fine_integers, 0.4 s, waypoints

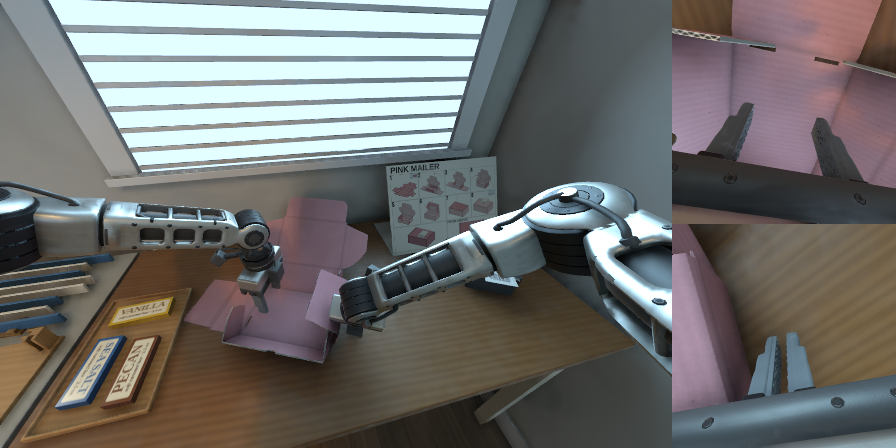R 429 -24 28, 36 -2 -93, -15 -99 -4, 8. L 455 189 75, 0 0 -100, 99 -15 1, 60. Base. Camera 125 5 546, 80 5 -59, 6 -100 0
42895,-2434,2838,-30651,2395,-5772,800,45454,18918,7541,23777,20456,35,6040,0,0,0

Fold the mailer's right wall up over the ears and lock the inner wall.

42609,-2951,33,-31100,2186,-6019,900,45576,18960,7446,23786,20462,3,6040,-3,-10,-4
